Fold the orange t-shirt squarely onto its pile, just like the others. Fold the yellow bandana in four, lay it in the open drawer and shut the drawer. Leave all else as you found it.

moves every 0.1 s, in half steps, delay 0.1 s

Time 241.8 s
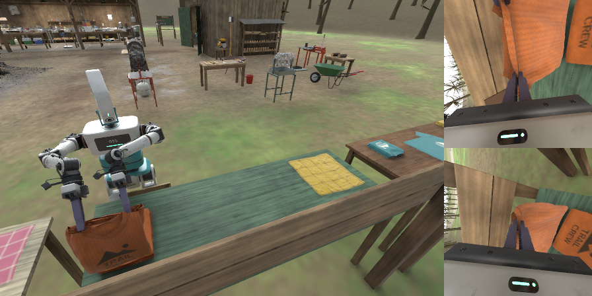C534 R370679365534566433470576558007e288657452 L407682384535566433470575559005e409650499

R496514512 L498514513497500500500
R496520519 L495520516
R491526526501502498500e463504490 L493526522500502500500
R489526529 L491526526
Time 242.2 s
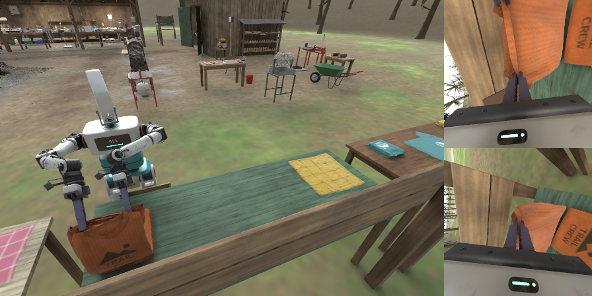C534 R369683368534565433470576558007e282659450 L407685387534565432470576558005e415650502

R489522532 L490524530
R487522535 L489522532502502501500
R487520535502502501500 L488520533e521492518
R487520535 L487518535
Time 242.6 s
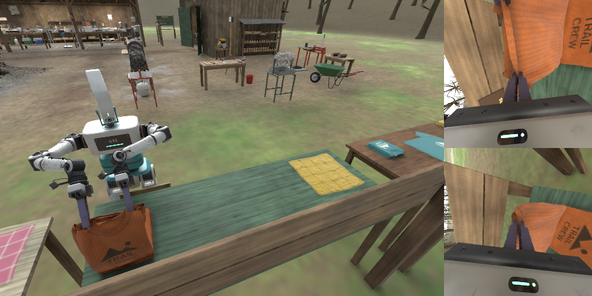C534 R366688375534565432471576559007e275660448 L404691394533565432471576559005e420650505

R486520537502502501500 L487520535503502500500
R485522534 L486522532
R486524532 L488522531
R488524531502502501500 L489524529502502501500
